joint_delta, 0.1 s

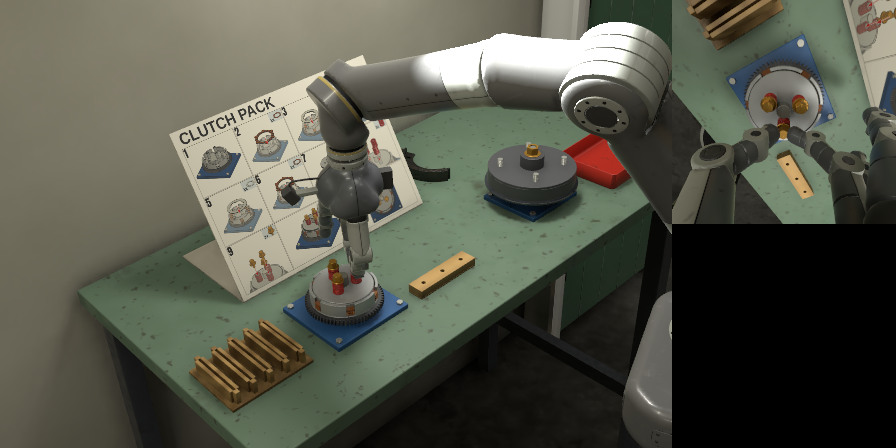R joints -50 30 -56 95 3 82 16, 597 81 99, 0 0 -100, 63 -78 0, 7, tips 0 -17 176, 30 99 175, 0 13 177, -30 96 175. Torso joints 622. Base. Camera 56 1055 897, 42 -72 -55, -88 -46 -7

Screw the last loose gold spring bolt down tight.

R456543419500549530728493t500510496i500500500m500487495r500499500 B500500500
